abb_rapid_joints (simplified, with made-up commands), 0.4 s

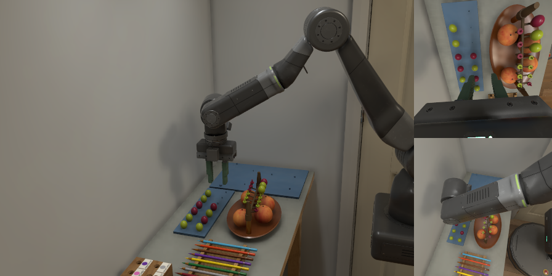R joints -15 45 74 0 61 103, 618 86 135, 0 0 -100, -100 -4 0, 34. Torso joints 457. Camera 183 1209 703, 36 -87 -34, -93 -37 -5
MoveAbsJ [-15.4,45.0,73.9,0.0,61.1,103.2], v10, fine, tool0;
g_MoveTo 34.3;
Set_torso [457.1];

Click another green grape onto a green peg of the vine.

MoveAbsJ [-15.9,53.8,70.1,-0.1,55.6,105.4], v200, fine, tool0;
